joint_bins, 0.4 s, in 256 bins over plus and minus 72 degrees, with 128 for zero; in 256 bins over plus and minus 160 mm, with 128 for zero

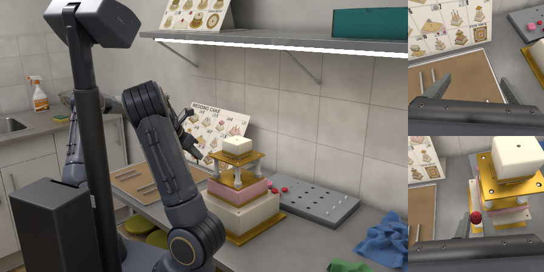R joints -87 43 -51 96 -25 51 77, 457 26 260, 60 -25 -76, -39 -92 0, 22. L joints 10 39 -10 62 27 56 -74, 671 311 205, 49 -42 -77, -65 -76 0, 100. Torso joints 531. Base. Camera -573 -590 749, 82 47 -33, 48 -87 -3

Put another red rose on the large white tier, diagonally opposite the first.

133 147 131 134 134 114 145 42 128 128 128 128 128 128 128 233 128 128 128 128
